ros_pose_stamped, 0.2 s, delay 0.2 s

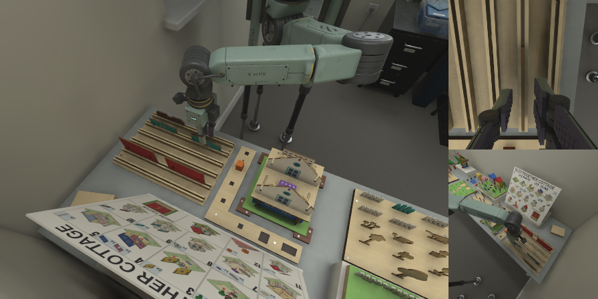R 652 -84 71, 0 0 -100, -100 1 0, 24. Base. Camera 1004 153 621, -50 -24 -83, -43 90 -1
pose: {position: {x: 0.6521, y: -0.0843, z: 0.0708}, orientation: {x: -0.704, y: 0.710, z: 0.000, w: 0.001}}
gripper: {position: 0.0240}
base: {forward: 0.0000, left: 0.0000, turn_left: 0.000}

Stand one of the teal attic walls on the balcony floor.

pose: {position: {x: 0.6523, y: -0.0837, z: 0.0465}, orientation: {x: -0.707, y: 0.707, z: -0.004, w: 0.003}}
base: {forward: -0.0001, left: 0.0000, turn_left: 0.000}
